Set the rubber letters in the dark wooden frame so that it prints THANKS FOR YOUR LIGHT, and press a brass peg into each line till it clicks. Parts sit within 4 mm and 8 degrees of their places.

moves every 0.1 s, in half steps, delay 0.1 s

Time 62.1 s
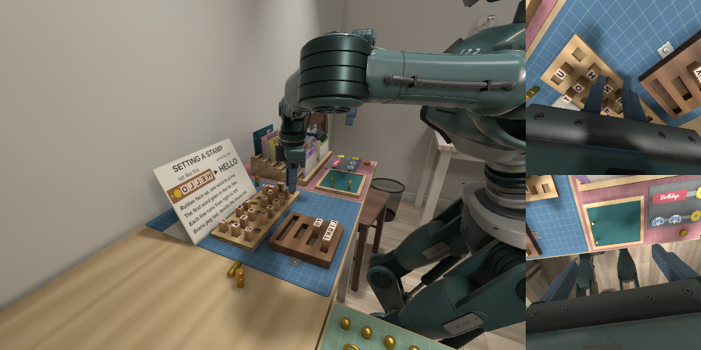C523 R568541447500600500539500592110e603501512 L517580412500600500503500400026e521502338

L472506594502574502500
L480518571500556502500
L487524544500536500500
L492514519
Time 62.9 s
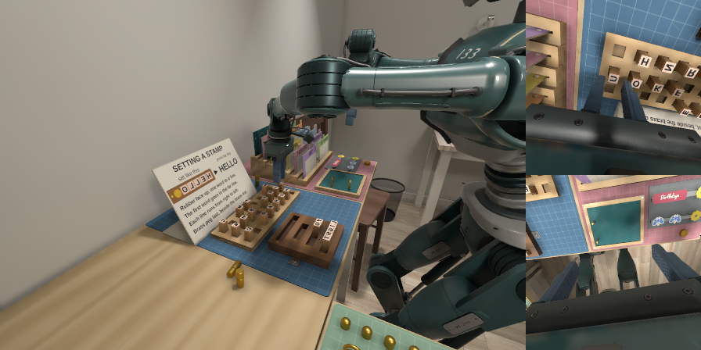C523 R568541447500600500539500592110e603501512 L511583431500600501453501412026e523509359

L500524500498500500500
L500528500
L500522500500500500497
L500512500500500500497
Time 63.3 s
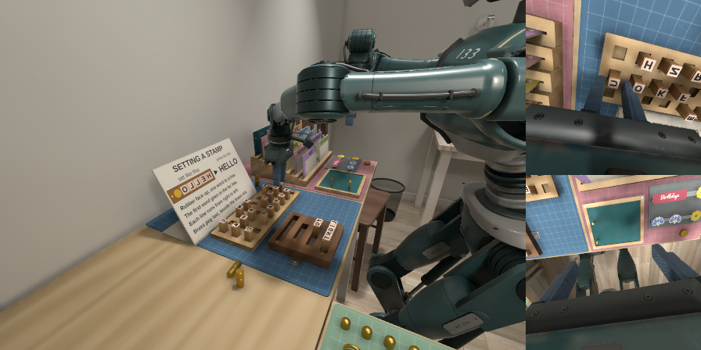C523 R568541447500600500539500592110e603501512 L511588431500600500453500412026e524511360

L500504500500500500475
L500500500
hold
hold
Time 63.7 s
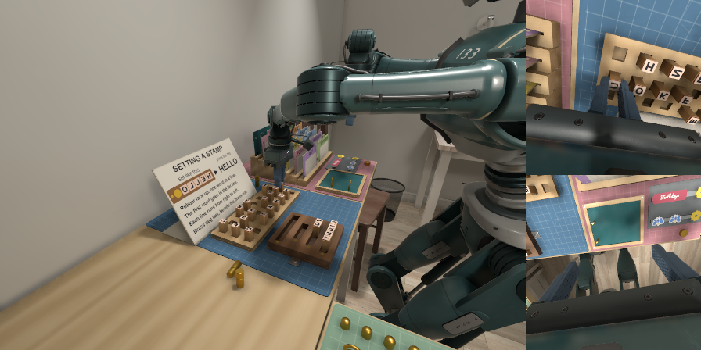C523 R568541447500600500539500592110e603501512 L511589431500600500453500412015e524511360

L500496500
L500478500
L500456498500498500500
L502440484500490500500
L506438465500478500500
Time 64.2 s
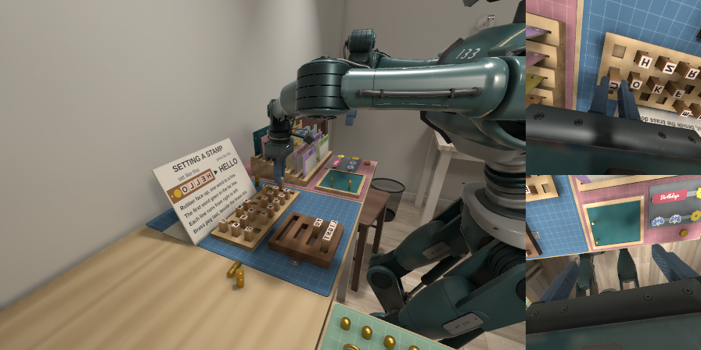C523 R568541447500600500539500592110e603501512 L511583430500600500454500411015e523509359

L511458438500456500500e490458433
L515484414498438500500
L517498401498430498500
L517502401500430498500
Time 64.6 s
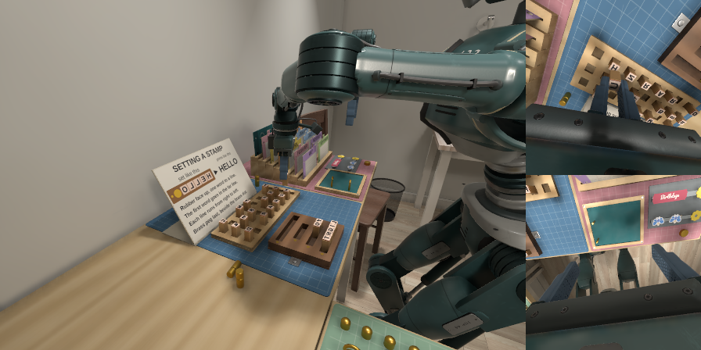C523 R568541447500600500539500592110e603501512 L514575416499600500488500401015e521501346

L517502401500430500500
L517502401498430500500
L517500401498428498500
L517502401500428500500
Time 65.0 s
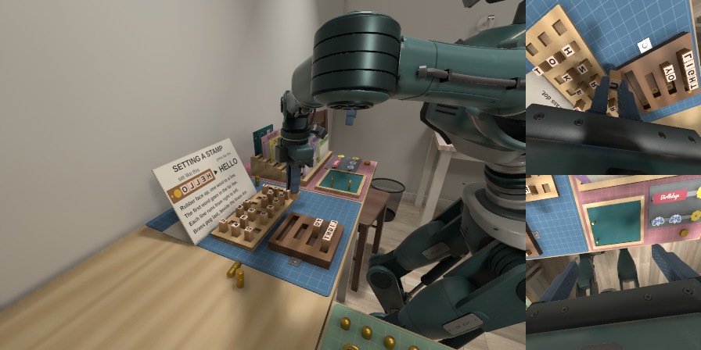C523 R568541447500600500539500592110e603501512 L518576395499600500539500408015e523499325

L517502401500430500500
L517504403498432500500e538500411
L521512417498440498500e538504423
L525524439500452498500e530510446
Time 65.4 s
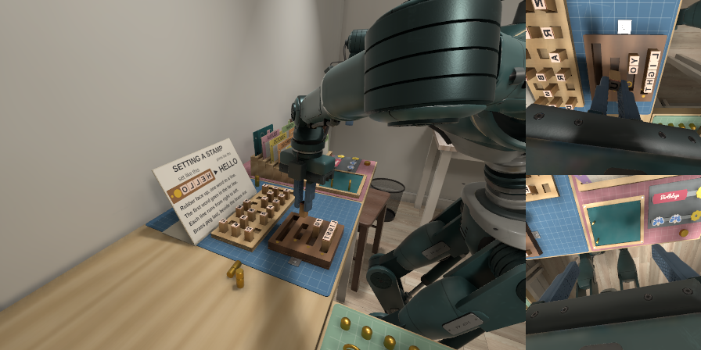C523 R568541447500600500539500592110e603501512 L522576374499600500579501439015e530500305

L525536469500472500500e515516472
L521538494
L512526503
hold
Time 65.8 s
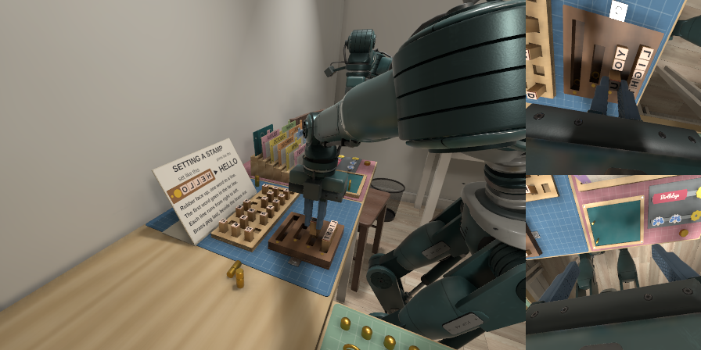C523 R568541447500600500539500592110e603501512 L527583368500600500588500453015e534502298

hold
hold
L500500502
L500504502
L502508502
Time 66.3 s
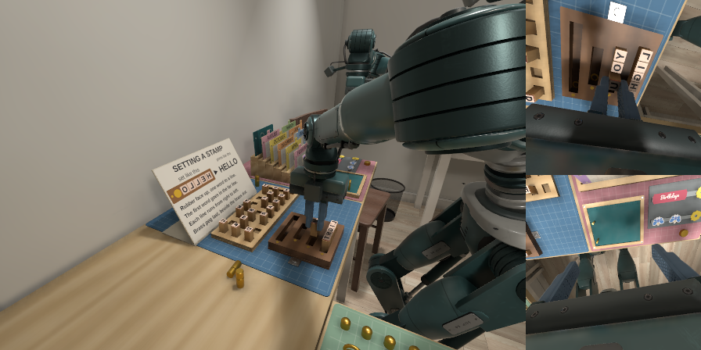C523 R568541447500600500539500592110e603501512 L527584369500600500588500453015e534503298

L502510502
L500512502
L500512500
L500510500
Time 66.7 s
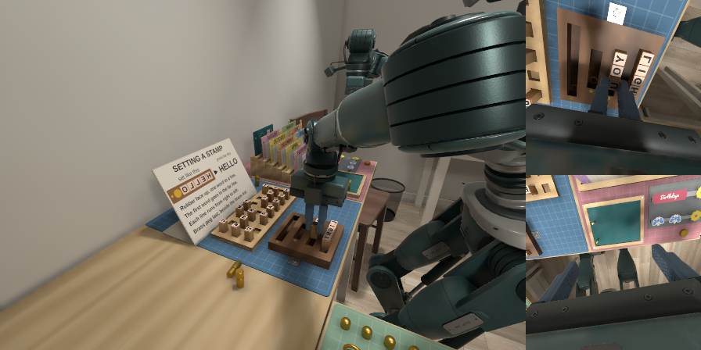C523 R568541447500600500539500592110e603501512 L527586369500600500588500453015e533504299

L500510502
L500510502
L500508502
L500506500
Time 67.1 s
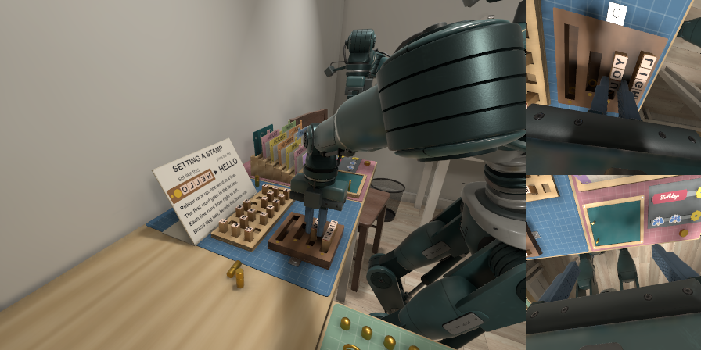C523 R568541447500600500539500592110e603501512 L527588369500600500588500453015e533505300

hold
hold
L500502500500500500510
L500502500500500500508
hold
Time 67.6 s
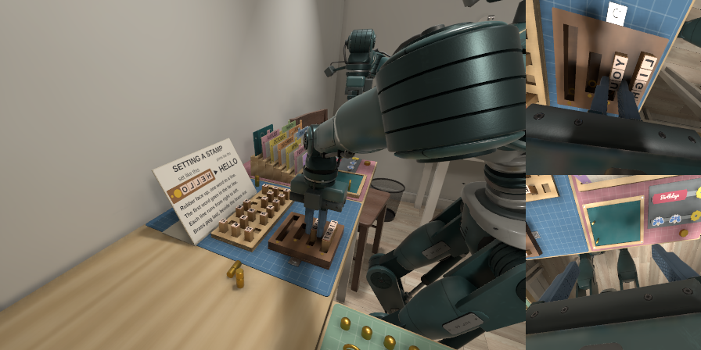C523 R568541447500600500539500592110e603501512 L527589369500600500588500453016e532505300

hold
L500496500
L500478500
L494462503
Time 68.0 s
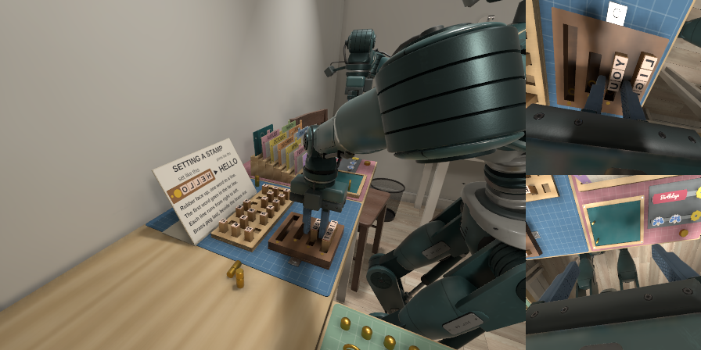C523 R568541447500600500539500592110e603501512 L527589369500600500588500453024e532505300

L470462517
L441474533
L424486543e474486551
L420496543498500500503
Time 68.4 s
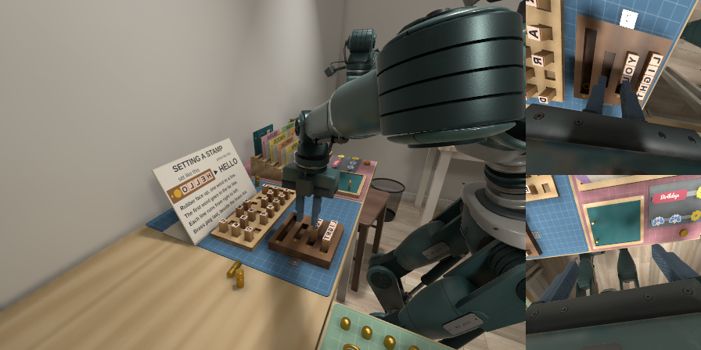C523 R568541447500600500539500592110e603501512 L521582373500600500588501453023e531502302

L419498545
L420502543
L438510535
L458516523
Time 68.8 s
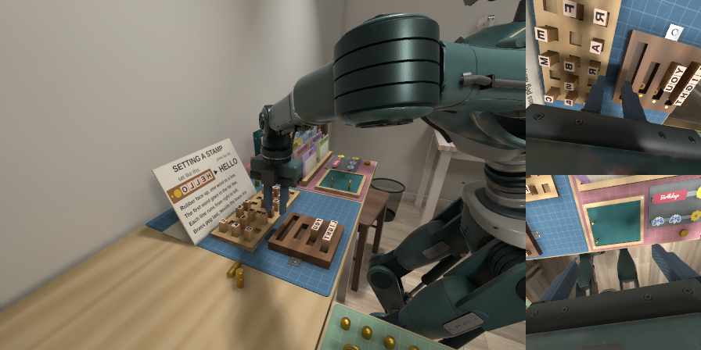C523 R568541447500600500539500592110e603501512 L504581382500600499588500453026e526502315

L479514510
hold
hold
hold
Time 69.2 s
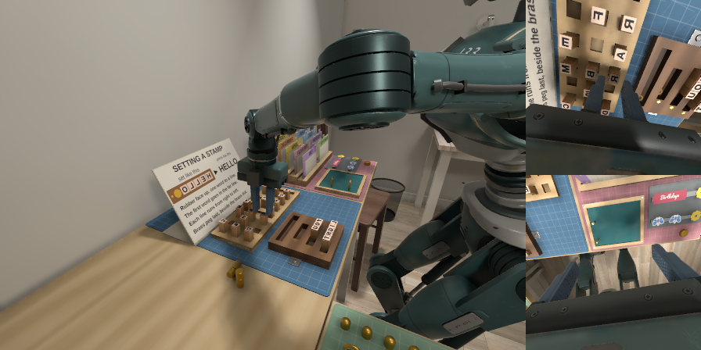C523 R568541447500600500539500592110e603501512 L498584385499600499588500453026e524504319

hold
L500512500
L500522500
L500526500
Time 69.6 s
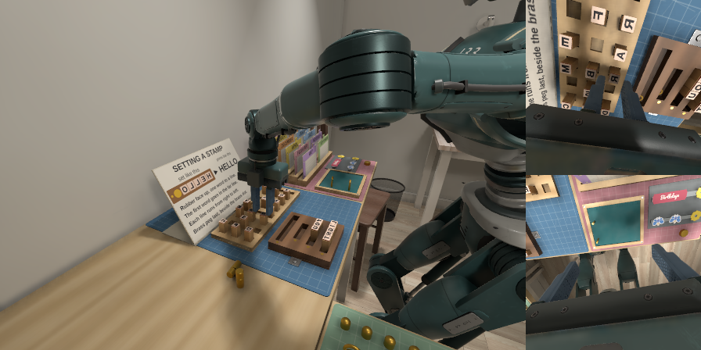C523 R568541447500600500539500592110e603501512 L498584385499600499588500453026e524504319

L500520502
L500512502
hold
hold
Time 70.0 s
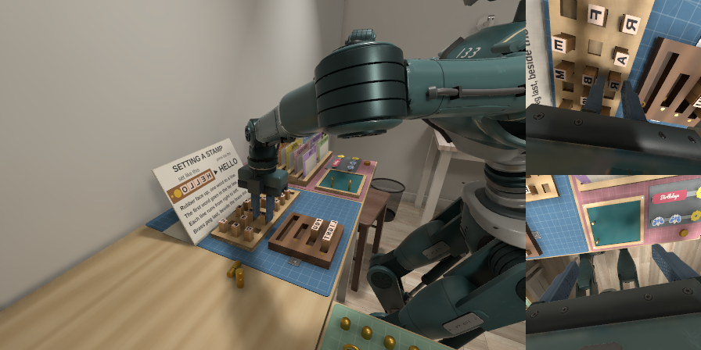C523 R568541447500600500539500592110e603501512 L498589385499600499588500453026e524506320

L500500500502500500497
L500500500502500500497
hold
hold
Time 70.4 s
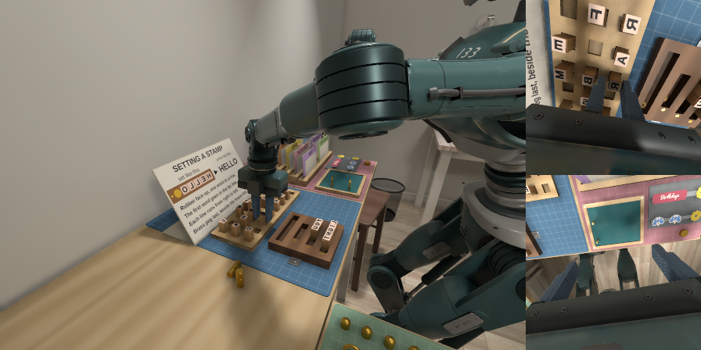C523 R568541447500600500539500592110e603501512 L498589385499600500588501453023e524506320

L500500500498500500477
hold
L500500500500500500500
hold
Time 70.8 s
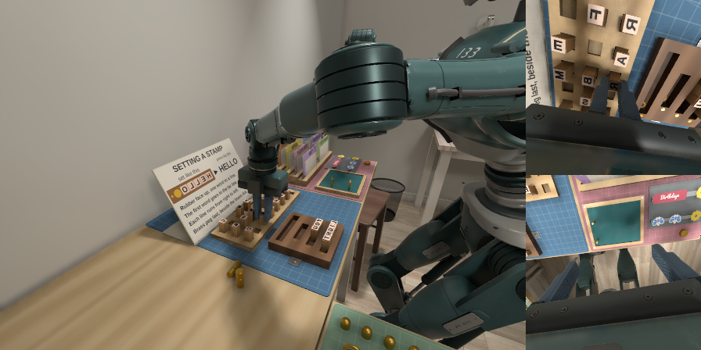C523 R568541447500600500539500592110e603501512 L498589385499600499588500453015e524506320

L500486500
L502460500
L513442489
L535440468e517464454
